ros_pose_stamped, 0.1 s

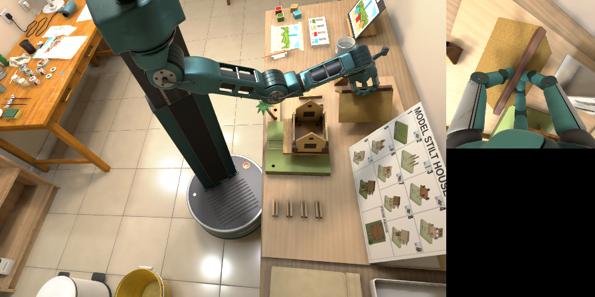R 260 623 157, 19 28 -94, 83 -56 0, 6, tips 0 -22 153, 6 3 152, -6 3 152. Base. Camera 715 -32 975, -55 8 -83, 45 87 -20
pose: {position: {x: 0.2603, y: 0.6233, z: 0.1569}, orientation: {x: -0.870, y: -0.462, z: -0.153, w: 0.080}}
gripper: {position: 0.0065}
thumb: {thumb_x: 0.0000, thumb_y: -0.0219, thumb_z: 0.1525}
index: {index_x: 0.0055, index_y: 0.0032, index_z: 0.1516}
middle: {middle_x: -0.0055, middle_y: 0.0032, middle_z: 0.1521}
base: {forward: 0.0000, left: 0.0000, turn_left: 0.000}

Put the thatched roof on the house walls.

pose: {position: {x: 0.2692, y: 0.6193, z: 0.2086}, orientation: {x: -0.878, y: -0.447, z: -0.154, w: 0.077}}
gripper: {position: 0.0104}
thumb: {thumb_x: 0.0000, thumb_y: -0.0013, thumb_z: 0.1423}
index: {index_x: -0.0161, index_y: -0.0090, index_z: 0.1342}
middle: {middle_x: 0.0180, middle_y: -0.0099, middle_z: 0.1339}
